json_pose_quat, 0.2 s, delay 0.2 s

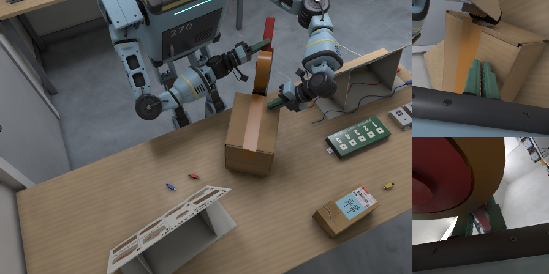R 323 200 1065, 20 94 29, -43 35 -83, 22. L 520 96 964, -47 -55 -69, 46 52 -72, 4. Base. Camera 1064 -429 1958, -47 22 -85, 49 87 -5
{"right": {"position": [0.323, 0.200, 1.065], "rotation": [0.794, -0.557, 0.211, 0.123], "gripper": 0.022}, "left": {"position": [0.520, 0.096, 0.964], "rotation": [0.134, -0.322, -0.862, 0.368], "gripper": 0.004}, "base": [0.000, 0.000, 0.000]}

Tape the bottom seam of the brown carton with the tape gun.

{"right": {"position": [0.330, 0.196, 1.047], "rotation": [0.793, -0.562, 0.204, 0.116], "gripper": 0.000}, "left": {"position": [0.520, 0.096, 0.954], "rotation": [0.136, -0.321, -0.864, 0.362], "gripper": 0.008}}
